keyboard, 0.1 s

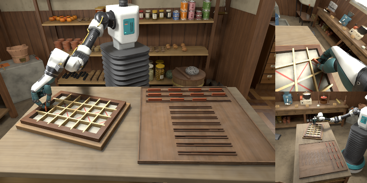R -434 472 723, 6 99 -15, -87 -2 -49, 1, tips 16 40 125, 21 56 125, 4 55 124, -9 38 59, -21 38 55. Base. Camera 531, -1 50 87, 100 3 0

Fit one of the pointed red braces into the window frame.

> f2 s1 i1 j1 x1
